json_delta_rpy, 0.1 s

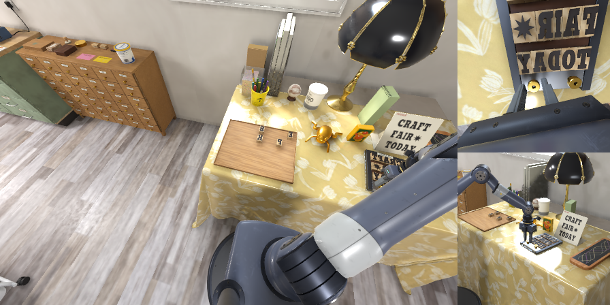R 482 -399 48, 1 0 -100, 9 -100 0, 33. Base. Camera 10 171 751, 54 15 -83, 26 -96 0

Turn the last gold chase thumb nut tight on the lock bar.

{"arm": {"position": {"x": 0.0, "y": -0.1, "z": 0.0}, "rotation": {"roll": 0.2, "pitch": 0.1, "yaw": 10.8}}}
